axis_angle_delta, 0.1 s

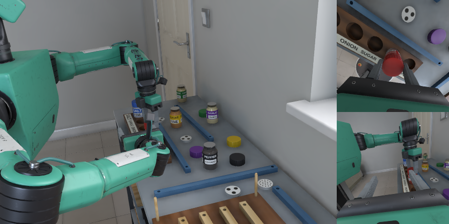R 445 -60 201, -32 95 -1, 95 32 -1, 85. L 477 158 119, 1 0 -100, 62 -79 0, 52. Base. Camera 585 -1003 639, -3 92 -38, 100 0 -9

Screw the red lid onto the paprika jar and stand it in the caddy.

right position: 0.0 0.0 0.0
left position: 0.0 0.0 -0.5; gripper: 4.3
base: 0.0 0.0 0.0
